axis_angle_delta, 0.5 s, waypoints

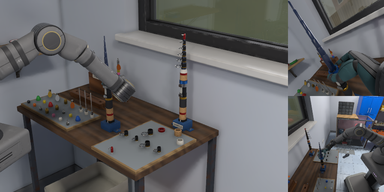R 594 -130 197, 24 93 -29, 97 -25 0, 14, tips 13 19 105, 12 56 106, 5 36 62. Base. Camera -677 -905 748, 83 41 -38, 43 -90 -2

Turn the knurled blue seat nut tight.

position: 0.2 0.5 0.0; rotation: 0.60 -0.13 -0.79 0.1; gripper: 0.0; thumb: 0.4 3.7 -1.8; index: 0.7 -3.5 -1.9; middle: 0.0 0.0 -0.7
base: 0.0 0.0 0.0
